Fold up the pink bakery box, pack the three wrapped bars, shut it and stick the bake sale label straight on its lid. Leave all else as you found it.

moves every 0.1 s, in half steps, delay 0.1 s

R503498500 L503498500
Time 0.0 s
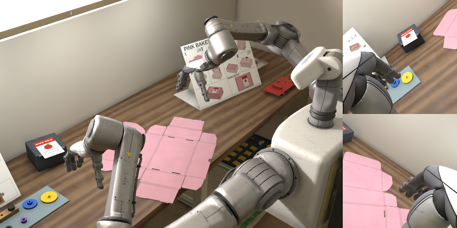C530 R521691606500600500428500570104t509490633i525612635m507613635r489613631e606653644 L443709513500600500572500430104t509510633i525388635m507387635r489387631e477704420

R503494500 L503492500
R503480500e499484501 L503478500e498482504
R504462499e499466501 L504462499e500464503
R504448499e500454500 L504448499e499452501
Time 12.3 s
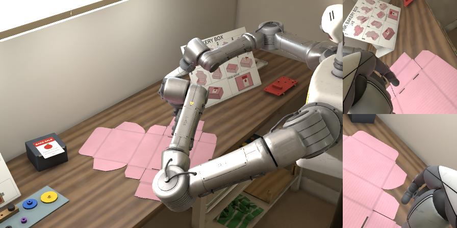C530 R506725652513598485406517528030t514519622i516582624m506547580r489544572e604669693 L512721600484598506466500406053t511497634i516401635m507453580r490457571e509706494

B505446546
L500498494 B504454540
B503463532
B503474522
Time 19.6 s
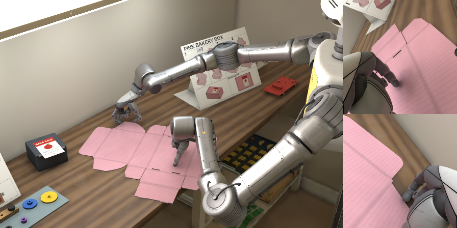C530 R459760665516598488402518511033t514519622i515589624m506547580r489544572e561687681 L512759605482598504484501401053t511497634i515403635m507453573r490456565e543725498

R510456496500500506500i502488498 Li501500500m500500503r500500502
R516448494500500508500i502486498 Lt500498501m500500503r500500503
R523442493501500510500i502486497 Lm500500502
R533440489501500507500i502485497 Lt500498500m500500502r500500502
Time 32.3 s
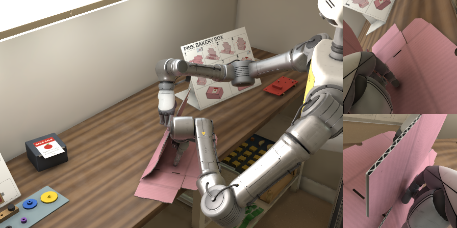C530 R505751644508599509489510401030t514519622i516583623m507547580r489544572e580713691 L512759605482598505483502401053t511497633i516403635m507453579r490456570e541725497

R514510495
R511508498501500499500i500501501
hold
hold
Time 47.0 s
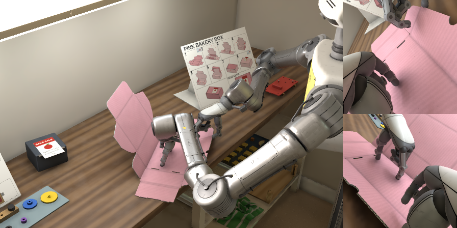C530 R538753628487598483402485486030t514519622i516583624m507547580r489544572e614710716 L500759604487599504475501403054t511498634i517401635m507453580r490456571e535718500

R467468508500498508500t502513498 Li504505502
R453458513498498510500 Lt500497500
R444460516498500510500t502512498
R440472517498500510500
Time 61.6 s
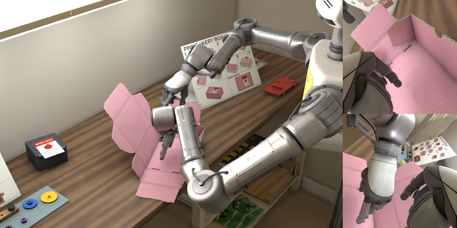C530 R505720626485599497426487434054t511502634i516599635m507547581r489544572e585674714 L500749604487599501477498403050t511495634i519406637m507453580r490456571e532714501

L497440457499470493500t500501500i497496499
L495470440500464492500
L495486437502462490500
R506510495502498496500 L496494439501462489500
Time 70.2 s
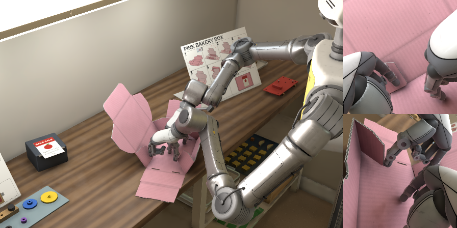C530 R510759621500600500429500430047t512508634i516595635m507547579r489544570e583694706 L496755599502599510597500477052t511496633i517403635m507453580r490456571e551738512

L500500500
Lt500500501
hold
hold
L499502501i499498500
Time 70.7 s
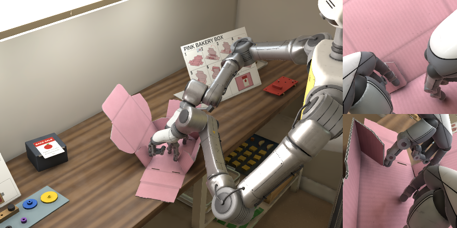C530 R510759621500600500429500430047t512508634i516595635m507547579r489544570e583694706 L497755599502599510597500477053t511497634i517402635m507453580r490456571e551738512

hold
hold
hold
L501496499e493494495
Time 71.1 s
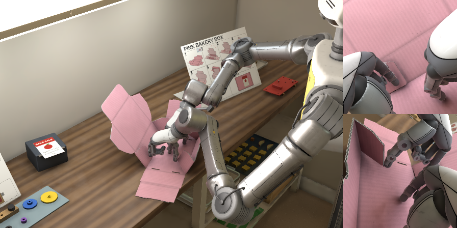C530 R510759621500600500429500430047t512508634i516595635m507547579r489544570e583694706 L496755599502599510597500477053t511497634i516401635m507453580r490456571e551738512

L512478492500502500500
L519456485500504500500
L519428485500506500500i501500500
L512414486500512500500
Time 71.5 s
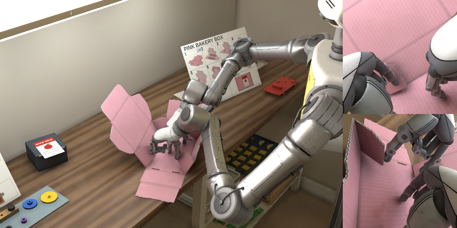C530 R510759621500600500429500430047t512508634i516595635m507547579r489544570e583694706 L499750597502599510597501476053t511496634i516400635m507453580r490456571e550737510

L504426475499522501500i500501500
L495450456498530504500
L490476444497534506500
L487494441498536507500
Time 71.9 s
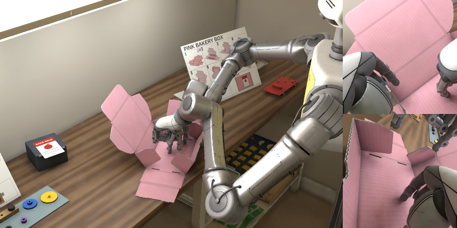C530 R510759621500600500429500430047t512508634i516595635m507547579r489544570e583694706 L500736592501600509592502462053t511496634i516401635m507453580r490456571e545732505

L485502441498536507500
L485506441498534507500
L485510441498534507500
L486516440498536507500
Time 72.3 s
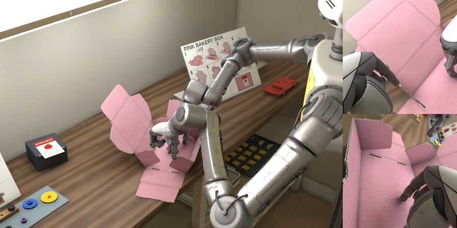C530 R510759621500600500429500430047t512508634i516595635m507547579r489544570e583694706 L497735579498600507579506439053t511496634i516401635m507453580r490456571e548727487

L485524438498536510500
L482532438498534510500
L480548440500532508500
L479560441501532510500
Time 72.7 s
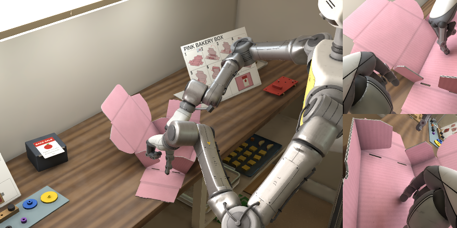C530 R510759621500600500429500430047t512508634i516595635m507547579r489544570e583694706 L493740566493600507560509421053t511496634i516401635m507453580r490456571e553721471

L483562448501528510500
L485556457501524507500
L489546467500518506500
L491536475500512506500
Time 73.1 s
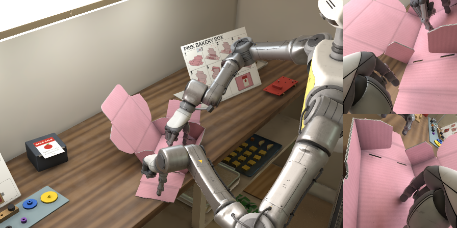C530 R510759621500600500429500430047t511507634i516594635m507547579r489544570e583694706 L489753555488599509541513410053t511496634i516401635m507453580r490456571e560717461

L496520487500508503500
hold
hold
hold
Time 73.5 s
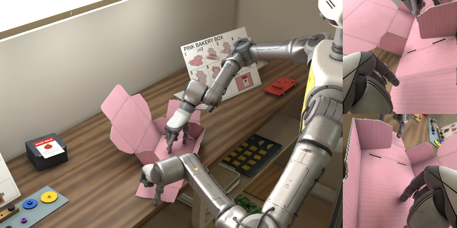C530 R510759621500600500429500430047t511507634i516594635m507547579r489544570e583694706 L488758551487599510535514407053t511496634i516401635m507453580r490456571e561716458

hold
hold
L500498503
L501498504
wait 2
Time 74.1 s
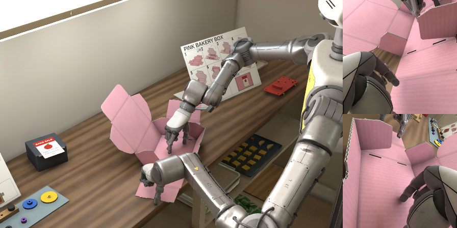C530 R510759621500600500429500430047t511507634i516594635m507547579r489544570e583694706 L488757551487599510535514407053t511496634i516401635m507453580r490456571e561716459

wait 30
Lt499504500i500497500
hold
hold
hold
hold
hold
Li500502500
Lt500496500i500505500
Lt501493500i500509498
Lt502491497i500510494
Lt502491494i500510491
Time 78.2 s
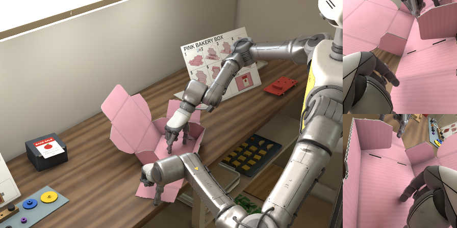C530 R510759621500600500429500430047t511507634i516594635m507547579r489544570e583694706 L488757551487599510535514407052t511497634i516404635m507453580r490456571e561716459

Lt502491492i500508492
Li500504495
Lt501495495i500503497
Lt501496496
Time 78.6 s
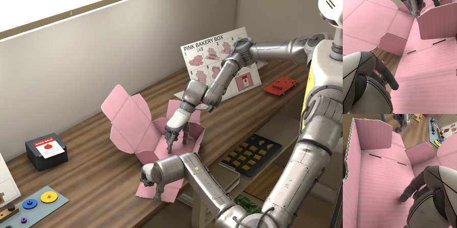C530 R510759621500600500429500430047t511507634i516594635m507547579r489544570e583694706 L488757551487599510535514407032t514484625i516417624m507453580r490456571e561716459

hold
Lt500498502i501504499
Lt499503503i500500499
Lt500500499i500499500
hold
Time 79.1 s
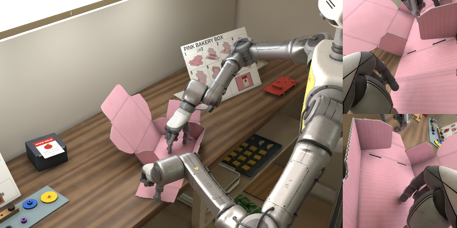C530 R510759621500600500429500430047t511507634i516594635m507547579r489544570e583694706 L488757551487599510535514407031t514483626i517419623m507453580r490456571e561716459

hold
L500512500t500499499
L500524500
L500526500
L500518503
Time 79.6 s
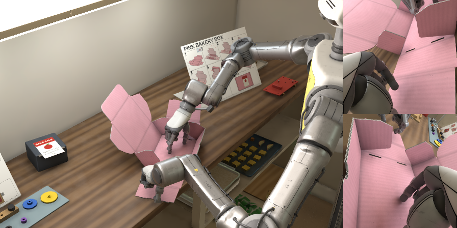C530 R510759621500600500429500430047t511507634i516594635m507547579r489544570e583694706 L488760551487599510535514407030t514481622i516417624m507453580r490456571e561717459

L502508509
L504504513
L503504516
L505502517
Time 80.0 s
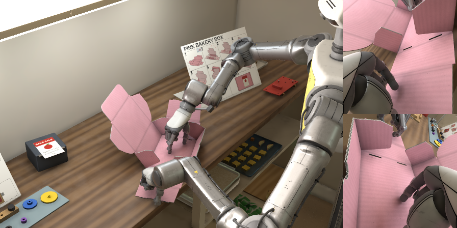C530 R510759621500600500429500430047t511507634i516594635m507547579r489544570e583694706 L488762552487599510535514407030t514482622i516417624m507453580r490456571e562718460

L504498513
L505492509
L504480507500500500500t501496500
L504466510
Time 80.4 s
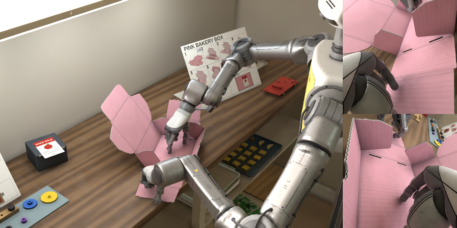C530 R510759621500600500429500430048t511507634i516594635m507547579r489544570e583694706 L489761554487599510535514407033t514485623i516417624m507453580r490456571e561719461

L506452516t501494499
L509442522
L511434533t501492499
L512428546
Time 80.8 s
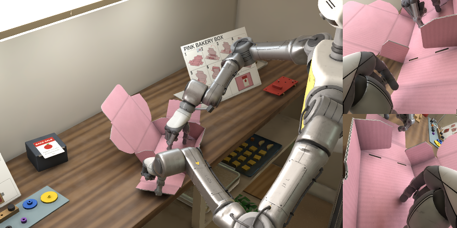C530 R510759621500600500429500430048t511507634i516594635m507547579r489544570e583694707 L489752556486599509535514407033t514484623i516417624m507453580r490456571e558715461

L515426559t501492499
L518430570
L518438580
L521448589t501495499
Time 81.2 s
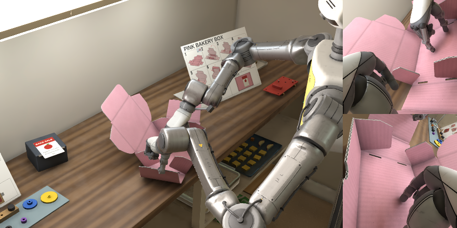C530 R510759621500600500429500430047t511507634i516594635m507547579r489544570e583694706 L492738567487599509535514407029t515480622i516417624m507453580r490456571e550713466

L524462592t501497499
L525476593
L522492590t500499500
L520504585t500501500
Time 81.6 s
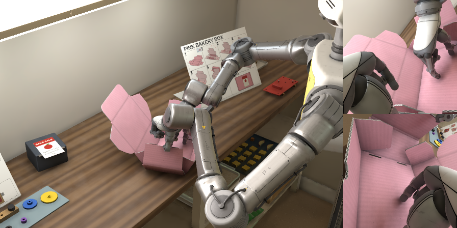C530 R510759621500600500429500430047t511507634i516594635m507547579r489544570e583694706 L497729585487599509535513407026t515477621i516417624m507453580r490456571e540714481

L519516575
L517520560t500502501
L510516534t500502501
Lt500503501
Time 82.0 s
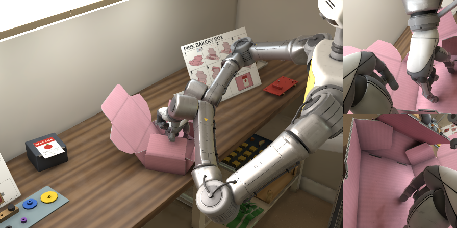C530 R510759621500600500429500430047t511507634i516594635m507547579r489544570e583694706 L500731601487599509535513407027t515478621i516417624m507453580r490456571e537719495

L501502501
Lt500502501
Lt500502501
L500492503
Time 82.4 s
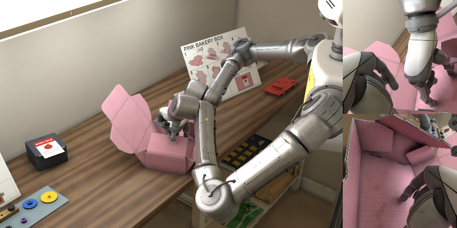C530 R510759621500600500429500430047t512508634i516595635m507547579r489544570e583694706 L501732603487599509535514407029t515481622i516417624m507453580r490456571e537719496

L501472507
L495452507500504497500
L478444496496512490500
L457452482494524481500
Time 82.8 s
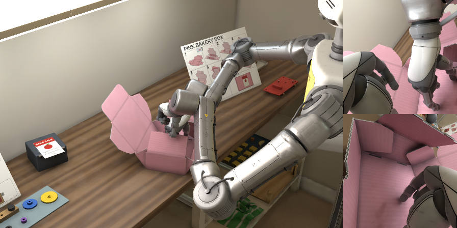C530 R510759621500600500429500430047t512508634i516595635m507547579r489544570e583694706 L501727603488599510534513407031t514483623i516417624m507453580r490456571e534716498

L438476473492536473500t500499500e457426503
L427496469490544466500e459432523
L421504469491548463500e456434550
L426504472491546463500
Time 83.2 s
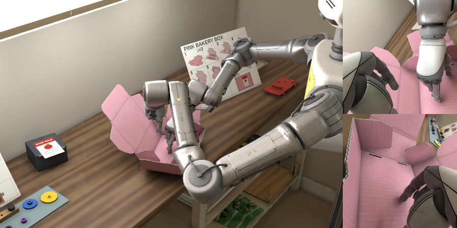C530 R510759621500600500429500430047t512508634i516595635m507547579r489544570e583694706 L490721598508600504512503401030t514482623i516417624m507453580r490456571e525702499

L432504475492542467500
L449504482493534474500
L475502490495518488500
hold
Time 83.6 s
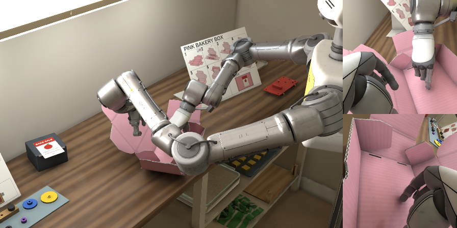C530 R510759621500600500429500430047t511507634i516594635m507547579r489544570e583694706 L477722592531595493481499402030t514482623i516417624m507453580r490456571e517689515

L500500497499500501500
hold
hold
hold
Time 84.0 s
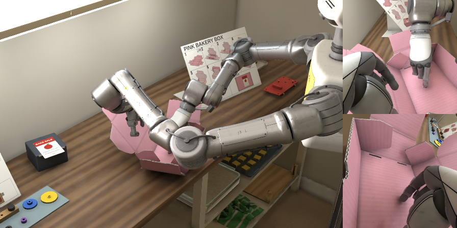C530 R510759621500600500429500430047t511508634i516595635m507547579r489544570e583694707 L476722592532594491479498402030t514482623i516417624m507453580r490456571e517688517

hold
L500502500
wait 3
Li500499501
Lt499503504i500494506m500500508r500501503
Lt497512510i503483511m499494528r499502521
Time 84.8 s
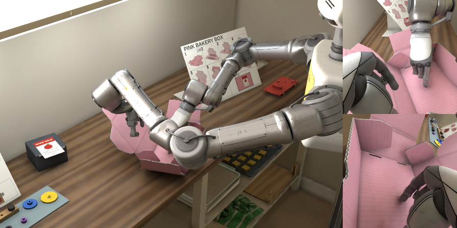C530 R510759621500600500429500430047t512508634i516595635m507547579r489544570e583694707 L476722592532594491479498402030t514482623i516417624m507453580r490456571e517688517

Lt495523510i503479510m498467548r498478551
Lt496523506i507479504m501444544r496441555
Li504495502m504444526r499438536
Li502500501m500470507r501457510
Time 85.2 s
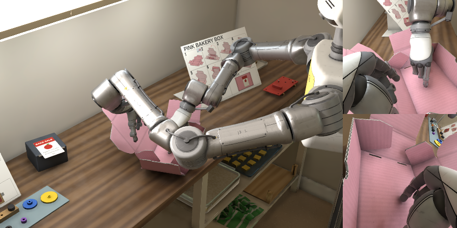C530 R510759621500600500429500430047t512508634i516595635m507547579r489544570e583694707 L476722592532594491479498402078t510503634i521392635m507426629r487436623e517688517

Lt500503499i502498500m500484500r502479499
hold
Lt500499501i501500500m499501500r501498499
L501504499t501494501i500505501m500509500r500506500
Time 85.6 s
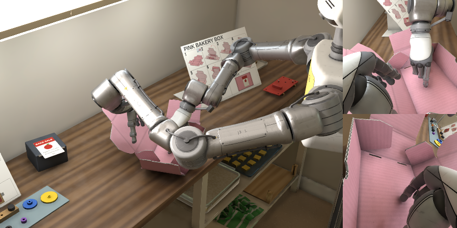C530 R510759621500600500429500430047t512508634i516595635m507547579r489544570e583694707 L476722592532594491479498402104t509509633i525388635m507389635r488389632e517688517

L504510499t501491501i500509500m500512500r500510500
L506512497t502491500i500510500m500511500r500511500
L507512499i500509499m500510500r500510500
L507512499i500509500m500511500r500510500
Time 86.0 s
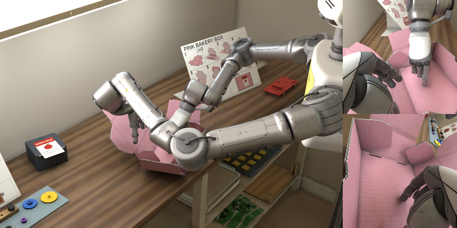C530 R510759621500600500429500430047t512508634i516595635m507547579r489544570e583694707 L476724591532594491479498402086t510501635i525398636m507401635r489398632e517689516

L507514499t501497499i500510500m500511500r500511500
L506514497t501494500i500511500m500511500r500511500
L506512497t501491500i500511500m500511500r500511500
L507510499t502490500i500511500m500507500r500511500
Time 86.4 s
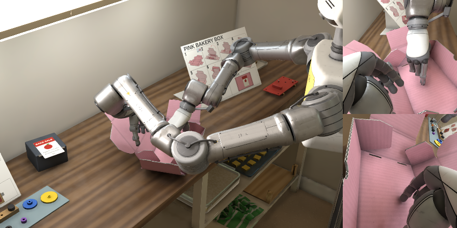C530 R510759621500600500429500430047t512508634i516595635m507547579r489544570e583694707 L478727591532594491479498402067t511496634i525410636m507415636r489412632e518691515

L507510499t502490500i500511500m500505500r500505500
L504512499t502489500i500505500m500504500r500505500
L504510499t502489500i500505500r500504500
L504510499t500497500i500501500m500501500
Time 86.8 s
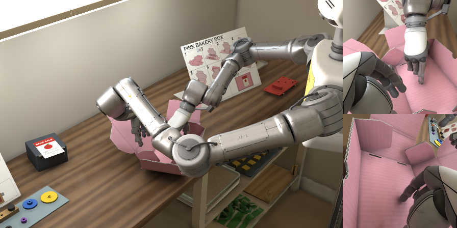C530 R510759621500600500429500430047t512508634i516595635m507547579r489544570e583694706 L479729591532594491479498402044t513483634i525423636m507423636r489421632e519693514

L504508499t500491499i500508499m500504499
L504508499t500499500i500501500m500501500
L504508499t501496500
L504508499m500498500
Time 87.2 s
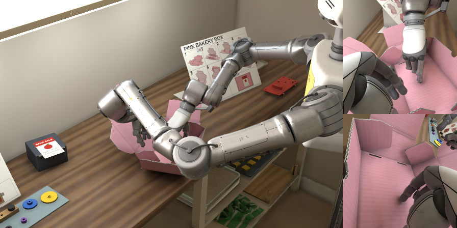C530 R510759621500600500429500430047t512508634i516595635m507547579r489544570e583694707 L480731590532594491479498402031t514475634i525428635m507427635r489425632e519694513

L503506500m500499500
L503504500
hold
hold
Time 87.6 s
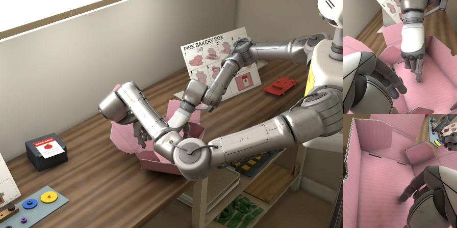C530 R510759621500600500429500430047t512508634i516595635m507547579r489544570e583694707 L481732590532594491479498402032t515474634i525426635m507425635r489425632e520695513

hold
L513528496503504500500
L526556493506506500500
L530564492504504499500
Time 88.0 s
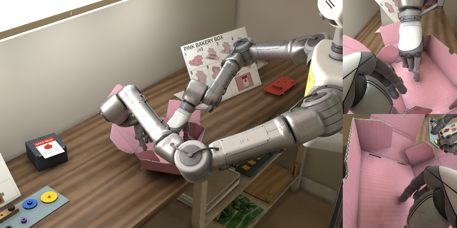C530 R510759621500600500429500430047t512508634i516595635m507547579r489544570e583694706 L482736590532595492477499403032t515474634i525426635m507425635r489425632e520697512

L526558493
L523548496
L519536497
L510518499
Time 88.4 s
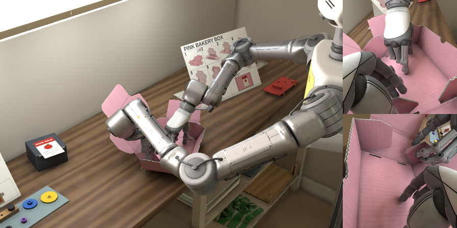C530 R510759621500600500429500430047t512508634i516595635m507547579r489544570e583694707 L488748588532594492476500403032t515474634i525426635m507425635r489425632e524705509

hold
L500500500
hold
Lt500499500i500502500m500502500r500502500
Lt501496500i500505500m500505500r500506500
Li500505500m500505500
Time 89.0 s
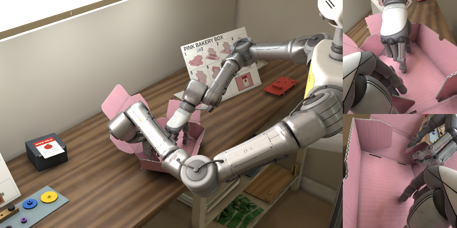C530 R510759621500600500429500430047t512508634i516595635m507547579r489544570e583694706 L488749588532595493476500403030t515473634i525427636m507426635r489426632e525706508

Lt501496500i500505500m500505500r500506500
Lt501496500i500505500m500505500r500506500
Li500505500m500505500r500506500
Lt501497500i500506500m500505500r500506500
